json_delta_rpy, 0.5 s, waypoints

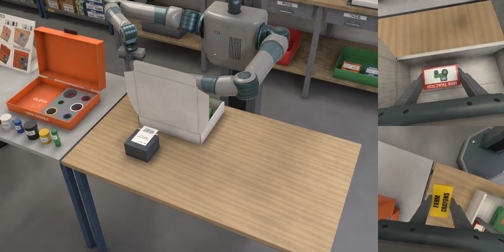R 399 -404 916, 0 1 -100, -17 98 1, 49. L 513 -209 825, -1 -42 -91, -100 1 0, 88. Base. Camera 1899 699 2183, -66 -35 -66, -45 89 -3

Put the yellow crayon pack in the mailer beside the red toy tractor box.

{"right": {"position": {"x": -0.1, "y": 0.2, "z": 0.3}, "grip": 0.31}, "left": {"position": {"x": 0.0, "y": 0.1, "z": -1.1}, "grip": 0.81}, "base": {"forward": 0.0, "left": -0.2, "turn_left": 0.0}}
